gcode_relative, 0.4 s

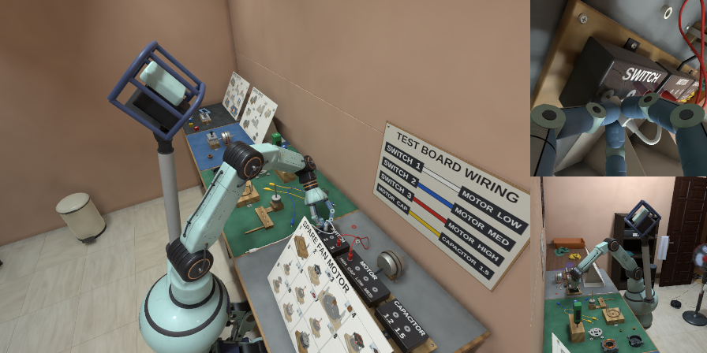R 484 42 78, 6 -71 -70, 9 -69 72, 6, tips 0 -8 141, 11 5 143, -12 3 143. Base. Camera 101 -639 899, 18 78 -59, 95 -29 -9

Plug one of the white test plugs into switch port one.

G91 G1 X-0.3 Y2.9 Z-4.9 A0.0 B0.0 C0.0 S0.0
